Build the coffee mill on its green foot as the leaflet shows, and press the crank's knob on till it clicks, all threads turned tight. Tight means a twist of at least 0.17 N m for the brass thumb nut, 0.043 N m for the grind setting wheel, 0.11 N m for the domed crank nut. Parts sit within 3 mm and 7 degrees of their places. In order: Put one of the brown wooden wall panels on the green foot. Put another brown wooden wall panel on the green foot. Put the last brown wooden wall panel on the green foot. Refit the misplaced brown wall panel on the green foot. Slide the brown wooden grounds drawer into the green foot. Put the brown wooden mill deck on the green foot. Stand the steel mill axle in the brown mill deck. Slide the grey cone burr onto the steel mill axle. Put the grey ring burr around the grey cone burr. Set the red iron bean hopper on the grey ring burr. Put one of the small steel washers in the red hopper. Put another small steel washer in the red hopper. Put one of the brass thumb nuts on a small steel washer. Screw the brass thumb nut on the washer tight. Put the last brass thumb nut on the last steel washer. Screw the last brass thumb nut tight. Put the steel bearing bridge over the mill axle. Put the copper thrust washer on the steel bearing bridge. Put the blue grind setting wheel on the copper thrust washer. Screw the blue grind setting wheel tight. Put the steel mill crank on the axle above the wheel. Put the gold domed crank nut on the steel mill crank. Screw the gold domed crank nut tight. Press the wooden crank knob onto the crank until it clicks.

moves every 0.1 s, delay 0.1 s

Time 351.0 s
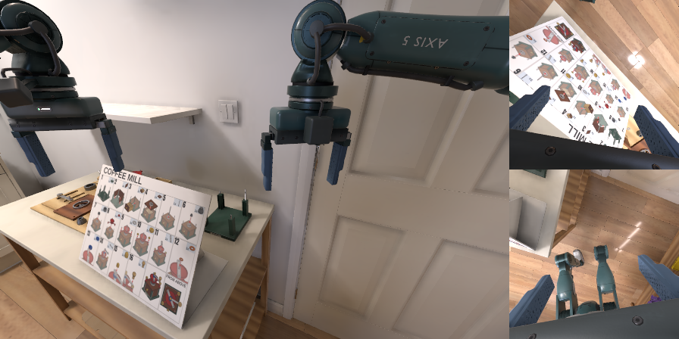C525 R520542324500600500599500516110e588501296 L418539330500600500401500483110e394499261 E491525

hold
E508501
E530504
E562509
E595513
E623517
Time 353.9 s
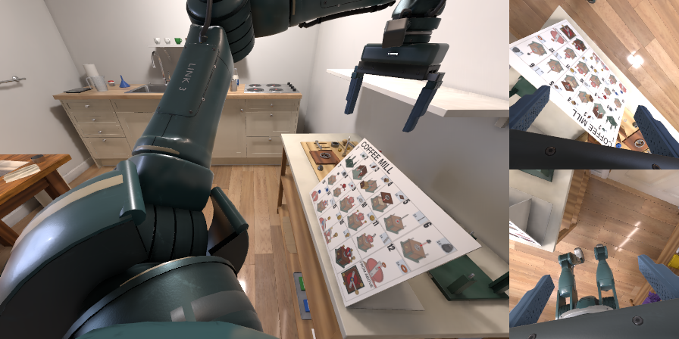C535 R595537249500600501554500416110e596497175 L561534345500600500445500584110e488495338 E557534

L500499500
hold
hold
hold
hold
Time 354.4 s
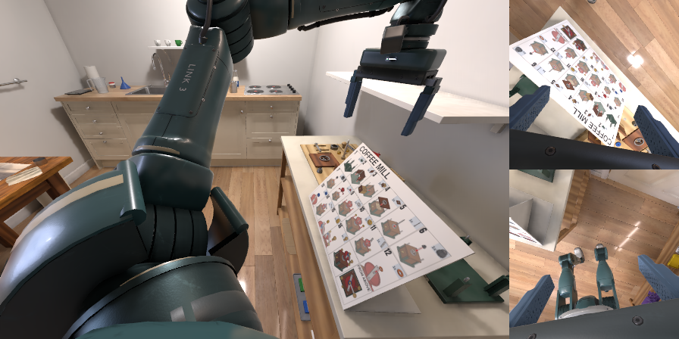C535 R595539249500600500554500416110e597498174 L561536345500600500445500584110e488496339 E557534

B500502497
B499505491
B499509484
B498512478
B498516472
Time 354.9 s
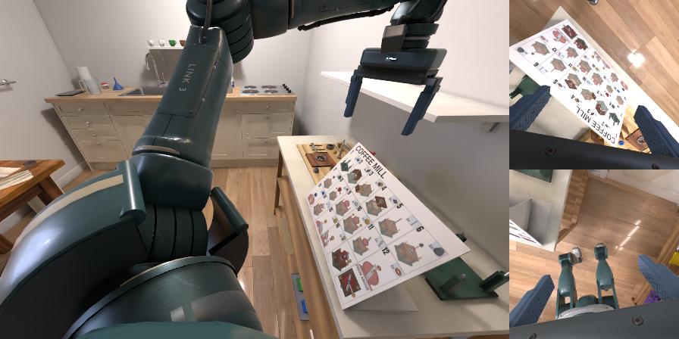C535 R595539249500600501554500416110e598498175 L561535345500600500445500584110e487496338 E557534

B498519466
B498522460
B497525455
B496528450
B496531446
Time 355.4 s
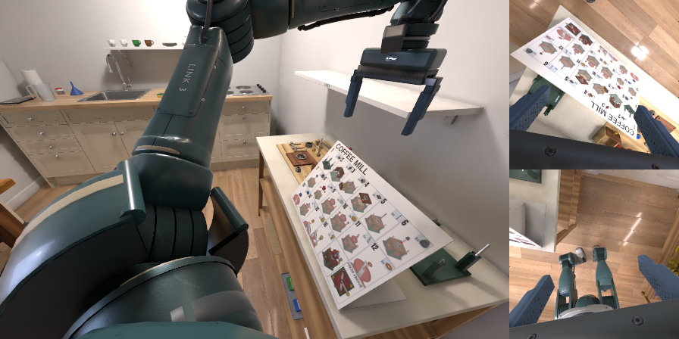C535 R595539249500600501554501416110e599498175 L561536345500600500445500584110e486496338 E557534

B497533442
B497534438
B497536435
B497538433
B497539432
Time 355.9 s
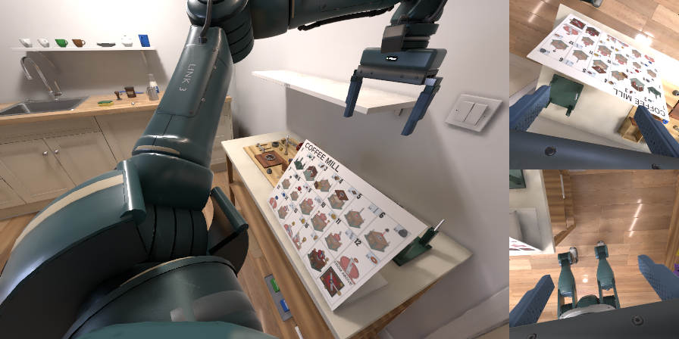C535 R595539249500600501554501416110e599498176 L561536345500600500445500584110e486496337 E557534

B496539430
B496539429
B497539429
B497539431
B496539432
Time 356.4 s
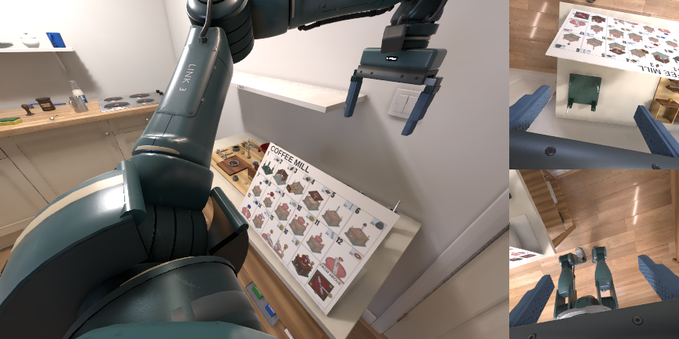C535 R595539249500600501554501416110e600498176 L561535345500600500445500584110e486496337 E557534

B496537433
B497536435
B497534439
B497533442
B497530446
